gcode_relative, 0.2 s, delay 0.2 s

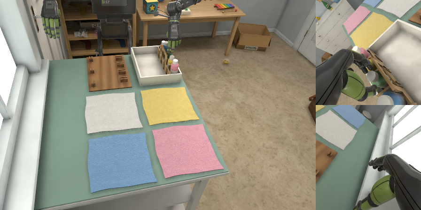R 500 -297 1062, 0 0 -100, 100 0 0, 96, tips 15 -12 123, 21 106 124, 4 106 125, -13 107 122, -28 104 102. L 497 291 929, 0 0 -100, -99 10 0, 35, tips 15 -22 124, 24 -71 125, 6 -72 125, -10 -41 64, -22 -40 58. Base. Camera 1691 -54 1682, -69 18 -70, 18 98 7

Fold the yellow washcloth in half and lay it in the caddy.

T2 G91 G1 X0.0 Y-0.2 Z16.5 A0.0 B0.0 C0.0 S40.8
T2 M100 (thumb) 0.0 1.3 0.0
T2 M100 (index) 0.8 -1.4 0.0
T2 M100 (middle) 0.0 -2.2 0.0
T2 M100 (ring) 0.0 1.0 1.5
T2 M100 (little) -0.1 0.2 1.1
